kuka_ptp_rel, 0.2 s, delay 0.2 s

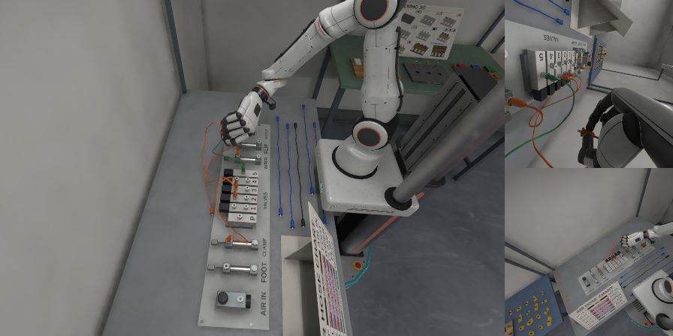R joints 34 17 131 -76 -82 -13, 573 -44 206, 86 17 -48, -20 98 0, 0, tips 25 53 154, 27 80 157, 9 64 89, -14 61 79, -31 60 72. Torso joints 558. Base. Camera 460 617 903, -2 -60 -80, -100 -5 6

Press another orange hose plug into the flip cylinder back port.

PTP_REL {A1 5.66, A2 5.60, A3 -2.32, A4 -2.36, A5 -1.40, A6 -2.08}
